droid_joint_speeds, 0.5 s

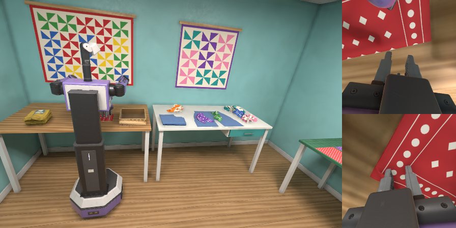R joints 100 9 37 85 98 48 5, 488 -85 19, 0 0 -100, -70 71 0, 27. L joints 94 1 58 99 70 68 -124, 353 -55 64, 0 1 -100, -39 -92 0, 30. Torso joints 834. Base. Camera -1437 -383 881, 89 -22 -39, -20 -98 9

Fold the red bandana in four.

[-0.02, 0.07, -0.02, -0.13, 0.11, 0.03, -0.25, 0.72, -0.08, -0.23, -0.01, -0.31, 0.10, -0.01, -0.54, 0.68, -0.003, 0.000, 0.000, 0.000]
